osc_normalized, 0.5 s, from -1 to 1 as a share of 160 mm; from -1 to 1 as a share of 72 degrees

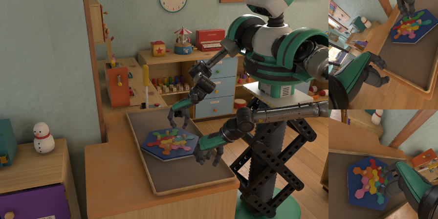R 464 28 891, 2 3 -100, 79 -61 0, 27, tips 15 25 125, 24 67 125, 7 68 125, -10 40 66, -22 39 59. L 452 309 893, 0 -2 -100, -78 63 -1, 27, tips 15 -26 125, 24 -68 126, 7 -68 126, -10 -40 66, -21 -39 59. Base. Camera 819 1051 1485, -24 -87 -43, -96 28 -2

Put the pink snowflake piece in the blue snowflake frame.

[-0.023, -0.753, 0.016, -0.012, -0.001, 0.257, -0.03, 0.000, -0.070, 0.001, 0.000, 0.075, 0.000, -0.001, 0.067, -0.001, 0.000, 0.000, 0.000, 0.000, 0.000, 0.000, 0.000, 0.000, 0.000, 0.000, 0.000, 0.000, 0.43, 0.000, 0.000, 0.000, 0.000, 0.000, 0.000, 0.000, 0.000, 0.000, 0.000, 0.000, 0.000, 0.000, 0.000, 0.000, 0.000, 0.000, 0.000]
